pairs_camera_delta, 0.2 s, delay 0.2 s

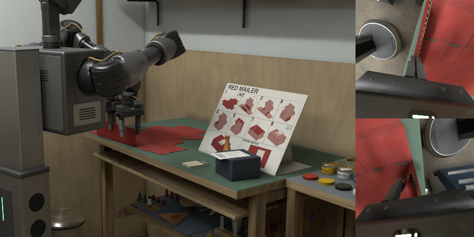R -198 61 2205, 0 98 18, -77 12 -63, 64. L -285 36 2301, 0 98 19, 76 -13 63, 2. Base. Camera 530, 0 -98 -19

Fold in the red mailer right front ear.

R: position x=-9 y=+0 z=+2 rotation rx=+0.4 ry=-0.4 rz=-0.1 grip=-48 | L: position x=-1 y=+2 z=+0 rotation rx=-0.2 ry=+0.2 rz=+0.3 grip=-2 | base forward=+0 left=+0 turn_left=+0.0
